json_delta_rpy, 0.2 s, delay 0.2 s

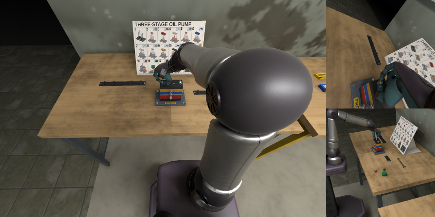R 505 169 118, 0 0 -100, 68 73 0, 2, tips 17 35 106, 20 58 108, 7 45 69, -10 42 62, -22 40 56. Camera 14 156 594, 57 1 -82, 2 -100 0

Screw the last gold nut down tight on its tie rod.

{"arm": {"position": {"x": 0.0, "y": -0.1, "z": 0.0}, "grip": 0.04, "thumb": {"thumb_x": -0.8, "thumb_y": -5.5, "thumb_z": 1.3}, "index": {"index_x": -1.4, "index_y": 7.5, "index_z": 1.4}}}
